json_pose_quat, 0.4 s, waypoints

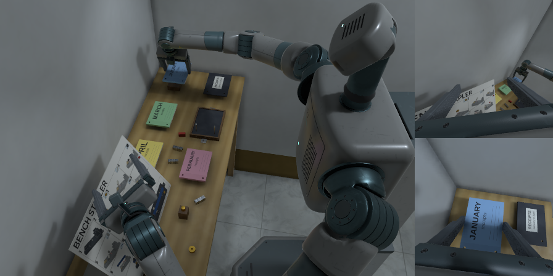R 543 -776 117, -6 -39 -92, -99 17 -1, 104. L 634 31 386, 46 -84 -29, -72 -55 43, 128. Base. Camera 369 611 1203, 2 -66 -75, -100 -2 -1
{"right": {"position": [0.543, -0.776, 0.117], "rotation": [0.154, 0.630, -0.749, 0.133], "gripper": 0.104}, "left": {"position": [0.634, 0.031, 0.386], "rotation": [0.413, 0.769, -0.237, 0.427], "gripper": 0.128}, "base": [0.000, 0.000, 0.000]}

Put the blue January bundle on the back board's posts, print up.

{"right": {"position": [0.455, -0.641, 0.118], "rotation": [0.155, 0.630, -0.750, 0.128], "gripper": 0.100}, "left": {"rotation": [0.412, 0.769, -0.237, 0.428]}}
